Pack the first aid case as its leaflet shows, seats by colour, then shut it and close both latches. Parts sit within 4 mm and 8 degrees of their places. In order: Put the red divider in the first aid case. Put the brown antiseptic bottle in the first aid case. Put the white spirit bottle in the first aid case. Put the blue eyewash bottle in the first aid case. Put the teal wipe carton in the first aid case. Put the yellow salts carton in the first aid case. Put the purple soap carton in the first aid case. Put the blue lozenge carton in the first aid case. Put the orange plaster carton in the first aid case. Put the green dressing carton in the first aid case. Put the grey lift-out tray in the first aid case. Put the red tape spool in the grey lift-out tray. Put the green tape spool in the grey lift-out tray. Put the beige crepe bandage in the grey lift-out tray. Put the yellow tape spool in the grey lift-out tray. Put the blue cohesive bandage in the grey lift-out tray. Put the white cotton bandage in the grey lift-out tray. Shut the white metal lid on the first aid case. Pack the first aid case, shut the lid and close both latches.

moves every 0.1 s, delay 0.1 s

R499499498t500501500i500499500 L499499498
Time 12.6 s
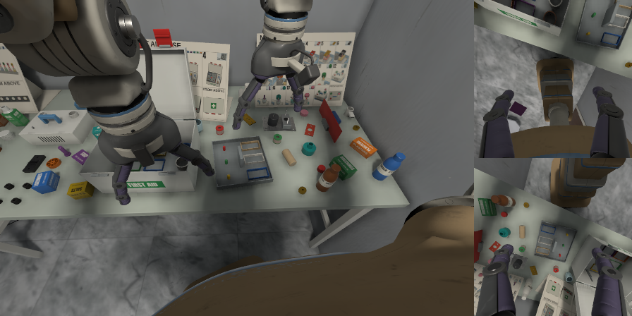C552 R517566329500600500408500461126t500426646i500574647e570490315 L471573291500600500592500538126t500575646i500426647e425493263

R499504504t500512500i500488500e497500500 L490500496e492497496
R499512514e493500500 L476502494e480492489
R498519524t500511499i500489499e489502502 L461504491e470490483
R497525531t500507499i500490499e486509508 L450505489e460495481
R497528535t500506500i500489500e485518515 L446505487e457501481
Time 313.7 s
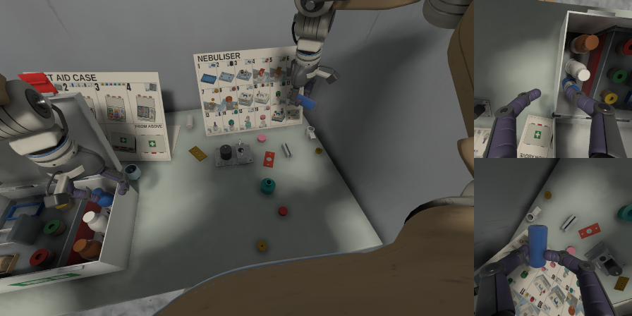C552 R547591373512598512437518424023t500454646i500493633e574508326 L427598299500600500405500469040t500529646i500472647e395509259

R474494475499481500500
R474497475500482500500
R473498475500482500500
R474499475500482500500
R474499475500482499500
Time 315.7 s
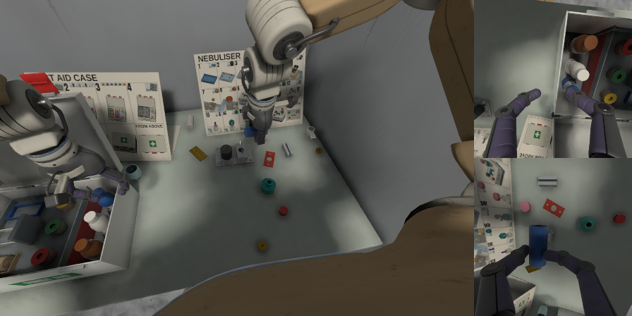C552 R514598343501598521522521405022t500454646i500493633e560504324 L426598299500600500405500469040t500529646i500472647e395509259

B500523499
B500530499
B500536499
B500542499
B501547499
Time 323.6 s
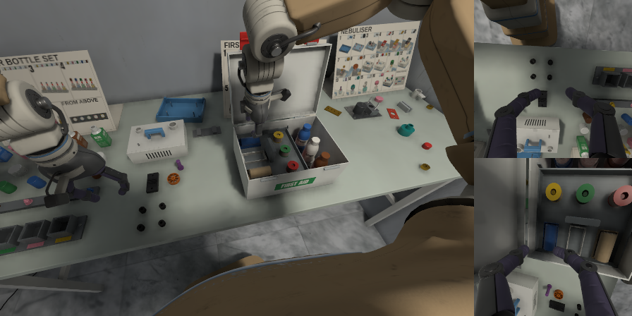C552 R514598353500597525532523408038t500452646i500507646e560506325 L427599299500600500405500469040t500529646i500472647e396509259

R515482501504484496500
R517484501504484495500
R519486501504484495500
R520488501504484495500
R520489501504484495500
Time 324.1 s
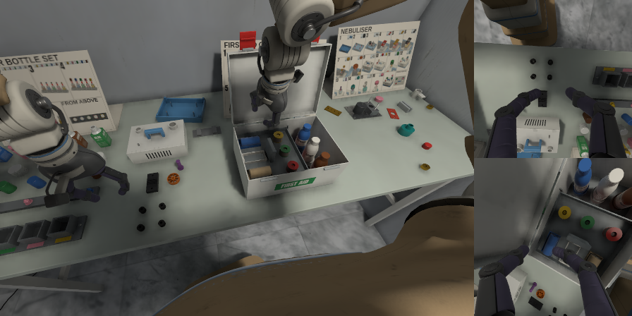C552 R523590355499595532560526424037t500452646i500506646e570500322 L427599299500600500405500469040t500529646i500472647e396509259

R520489502505484495500
R520489502505485495500
R520488502505485494500
R520489501504484494500e521502496
R520489501504484493500e522504496
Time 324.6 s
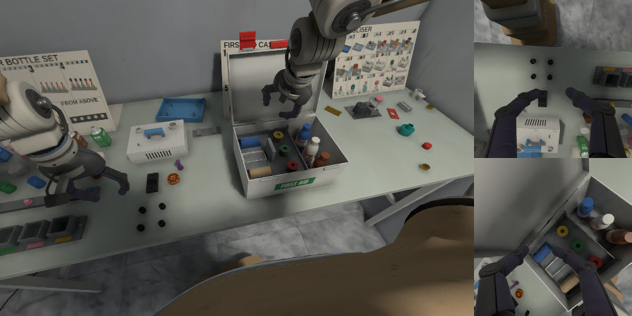C552 R533585357498592540581525448037t500452646i500506646e582498319 L427599299500600500405500469040t500529646i500472647e395509259

R520489502505485493500e521502494
R520489502505485493500e519500492
R520488501505485493500
R519489501505485493500
R519489502505485493500
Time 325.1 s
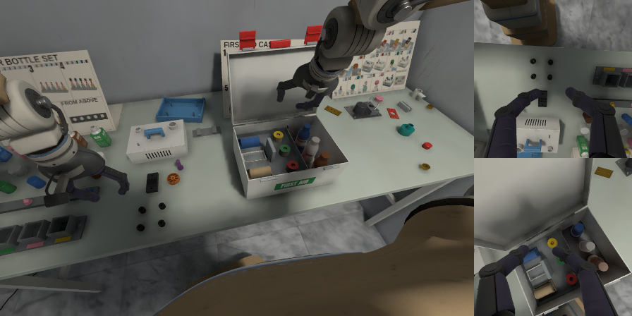C552 R544579359496588547595517475037t500452646i500506646e595499314 L427598299500600500405500469040t500529646i500472647e395509259

R520489502505486492500
R520489501505486492500
R519489501505486491500
R518490501505487492500
R511493500503492495500
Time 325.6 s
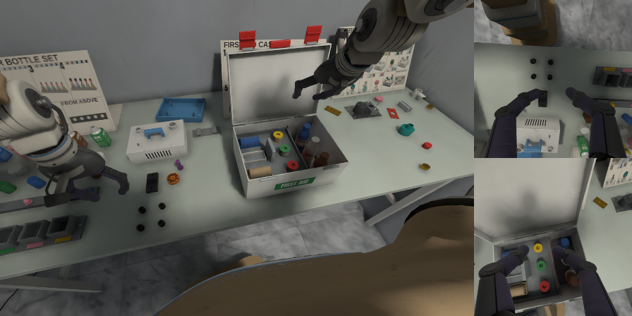C552 R554574360495584554600504502037t500452646i500506646e606502308 L427598299500600500405500469040t500529646i500472647e395509259

R504496499501497498500
hold
hold
hold
hold
B500498501
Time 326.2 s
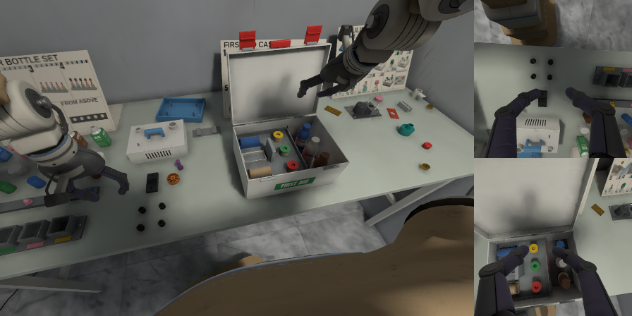C552 R556574361495584554600502505037t500452646i500506646e608503308 L427598299500600500405500469040t500529646i500472647e395509259

B500491503
B501481505
B502470508
B502461510
B503453512
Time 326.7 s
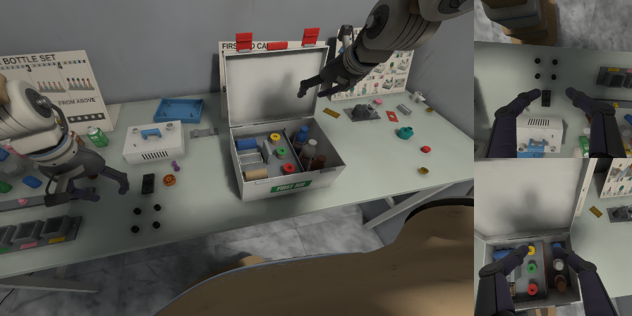C552 R556574361496584554600502505037t500452646i500506646e611503310 L427598299500600500405500469040t500529646i500472647e399509260

B504446514
B504439517
B504435518
B504432518
B504431518
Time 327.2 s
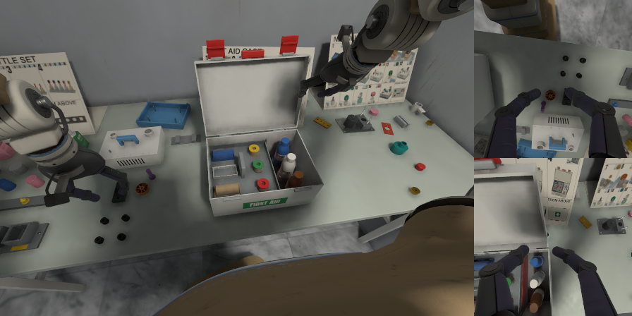C552 R556574361495584554600502505037t500452646i500506646e611503310 L427598299500600500405500469040t500529646i500472647e399509260

B504433517
B504433517
B504438516
B503445515
B503450513
